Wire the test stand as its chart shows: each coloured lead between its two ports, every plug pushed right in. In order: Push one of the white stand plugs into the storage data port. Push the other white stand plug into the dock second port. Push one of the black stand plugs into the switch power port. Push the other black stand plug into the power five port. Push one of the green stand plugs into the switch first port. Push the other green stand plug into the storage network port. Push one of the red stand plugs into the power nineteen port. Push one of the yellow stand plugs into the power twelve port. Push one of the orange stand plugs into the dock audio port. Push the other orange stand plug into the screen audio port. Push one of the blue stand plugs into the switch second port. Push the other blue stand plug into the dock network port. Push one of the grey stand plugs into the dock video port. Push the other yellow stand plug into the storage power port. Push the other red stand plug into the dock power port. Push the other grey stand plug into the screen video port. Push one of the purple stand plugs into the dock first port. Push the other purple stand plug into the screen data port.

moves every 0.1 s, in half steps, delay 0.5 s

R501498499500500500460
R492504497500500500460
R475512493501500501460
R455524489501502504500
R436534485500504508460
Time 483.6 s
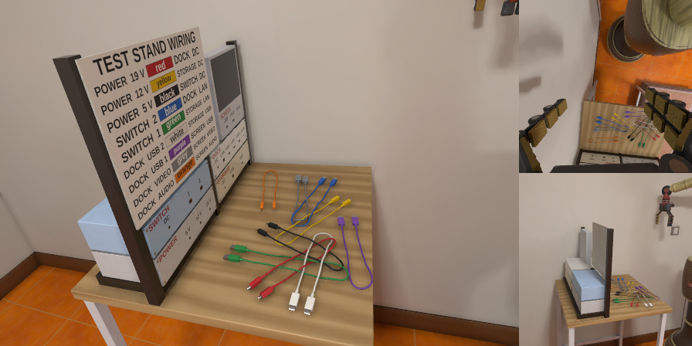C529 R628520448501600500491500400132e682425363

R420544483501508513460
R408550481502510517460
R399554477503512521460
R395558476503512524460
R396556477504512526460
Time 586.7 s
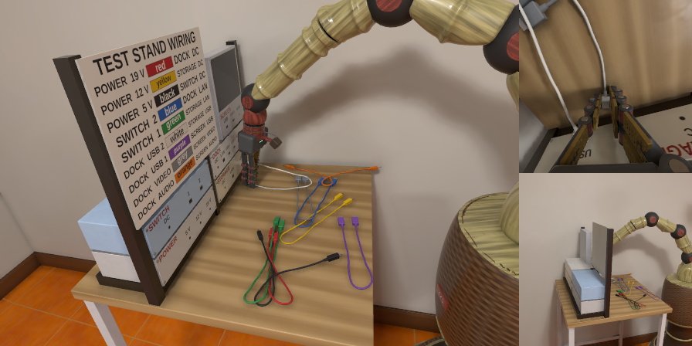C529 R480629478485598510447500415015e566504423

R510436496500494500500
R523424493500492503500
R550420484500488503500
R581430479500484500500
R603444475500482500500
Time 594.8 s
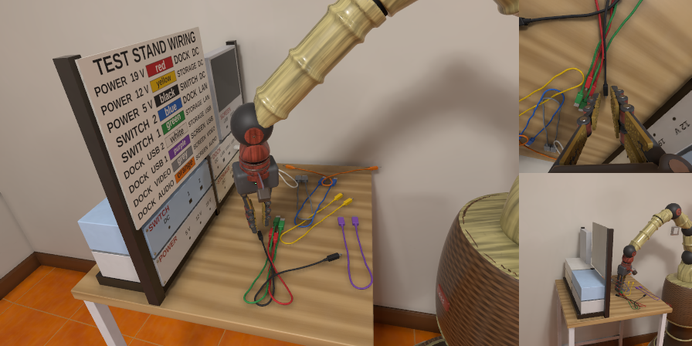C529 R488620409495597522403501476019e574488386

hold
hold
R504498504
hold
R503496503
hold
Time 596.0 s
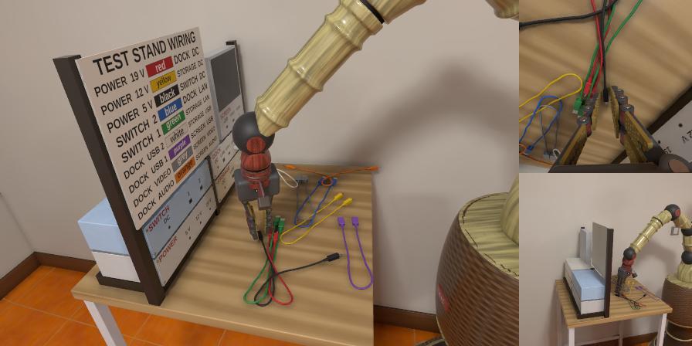C529 R488623409495598521403500477019e573489386

R501510504
R503510503500500500500
R501506501
R501504501
R501504501
R503504500
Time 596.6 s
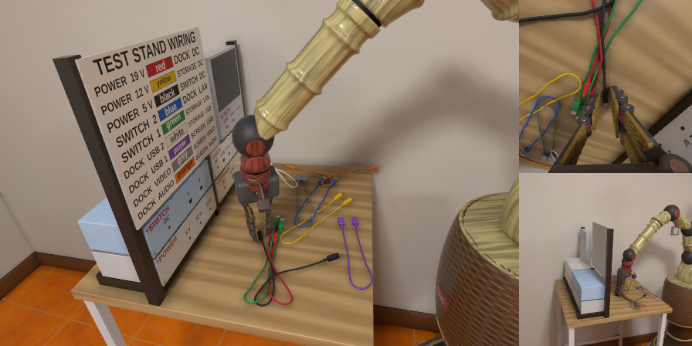C529 R488625410495597522403500476019e572490386

R503502500
R503504500
R503504503
R501496501
hold
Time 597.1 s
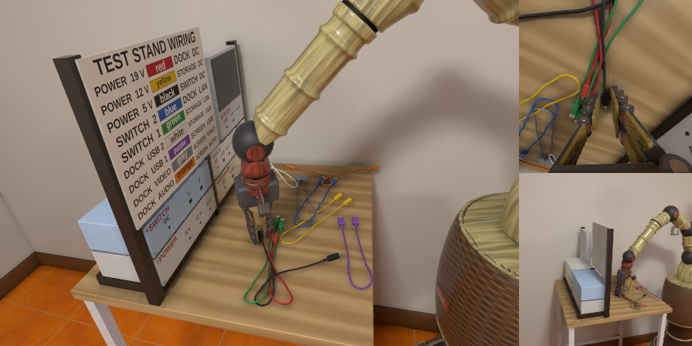C529 R488628410495597522403501476019e570492386

R501498501
hold
hold
hold
R504498502500500500481
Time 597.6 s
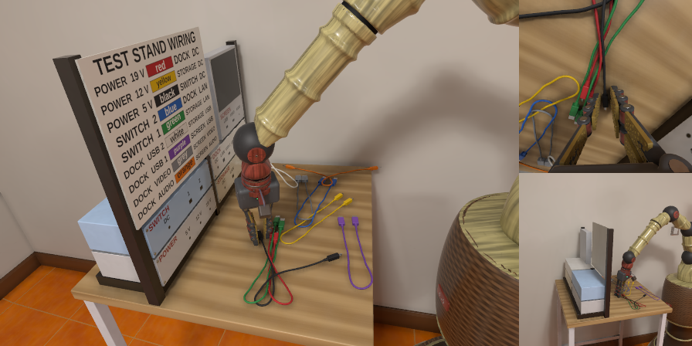C529 R488628410495597522403500476019e570492386

hold
hold
hold
hold
hold
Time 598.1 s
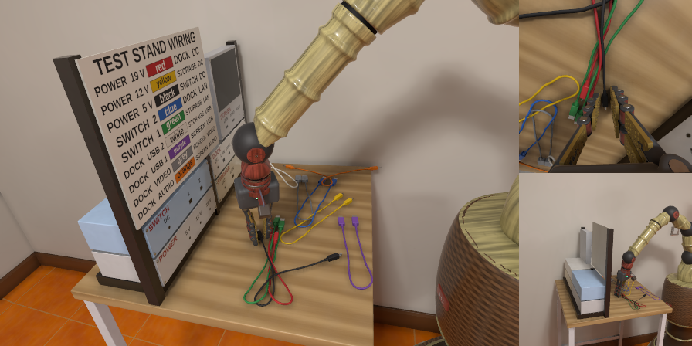C529 R488629410495597522403500476019e570492386

R501496501
hold
hold
hold
R501496501
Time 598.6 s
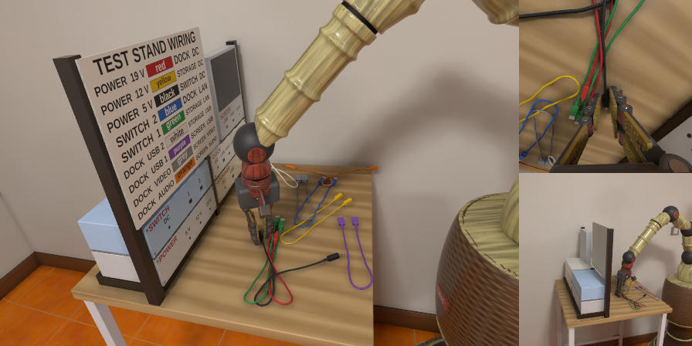C529 R488629410495597522403500476012e570492386

R501482501500498500500
R501466501500494500500
R496444493500484500500
R491430484500472500500
R475424466500458500500
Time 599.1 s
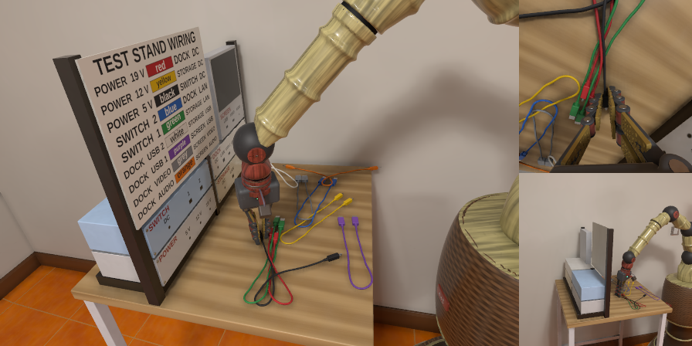C529 R488629410495597522403500476010e570492386

R459428448500444500500
R448436436500436500500
R447442435500434500500
R446444436499436501500
R446446436499438501500
